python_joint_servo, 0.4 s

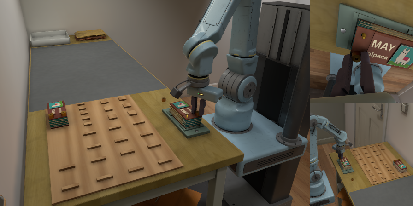R joints -10 -2 14 139 -12 49 162, 312 113 846, 1 0 -100, 48 -87 0, 15. Torso joints 334. Camera 714 749 1247, -34 -83 -45, -92 38 -1
arm.servo_j([-0.179, -0.027, 0.238, 2.428, -0.216, 0.855, 2.823])
arm.gripper.move(0.015)
torso.move(0.334)

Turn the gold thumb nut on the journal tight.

arm.servo_j([-0.178, -0.028, 0.236, 2.430, -0.214, 0.852, 2.809])
arm.gripper.move(0.026)
